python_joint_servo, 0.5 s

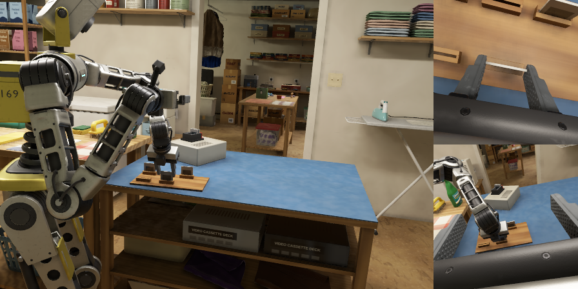R joints 9 19 16 139 -89 78 -27, 356 -119 1161, 39 92 -7, 92 -39 1, 110. L joints 81 30 -118 109 58 -89 -23, 386 199 837, 17 45 -88, 93 -36 0, 49. Torso joints 455. Base. Camera 262 -1207 1280, 22 95 -22, 98 -21 5
right.servo_j([0.164, 0.325, 0.274, 2.427, -1.549, 1.367, -0.464])
right.gripper.move(0.110)
left.servo_j([1.420, 0.525, -2.064, 1.902, 1.020, -1.547, -0.394])
left.gripper.move(0.049)
torso.move(0.455)
base.move(0.000, 0.000, 0.000)

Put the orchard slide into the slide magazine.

left.servo_j([1.560, 0.720, -2.051, 2.030, 1.030, -1.551, -0.554])
left.gripper.move(0.046)
